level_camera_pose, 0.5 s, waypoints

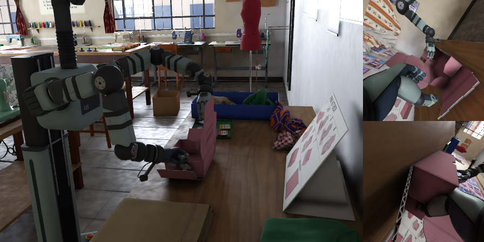R 11 531 1174, 88 41 -26, 29 0 96, 0, tips 13 35 105, 14 44 105, 5 38 53, -9 37 47. L 75 443 1459, 9 94 -34, 22 31 93, 52, tips 13 -8 105, 17 -73 106, 3 -72 105, -10 -73 102. Base. Camera 577, -1 29 96, 100 4 0
R503633544588541474529500596000t500500500i500500500m500500500r500500500 L519611615509594466522531593052t500500500i500500500m500500500r500500500 B500500500

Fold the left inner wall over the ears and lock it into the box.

R503634543589538474528500596000t504531482i507470481m500499501 L523617628508590456520542589027t501482498i500513499m500510499r500507500
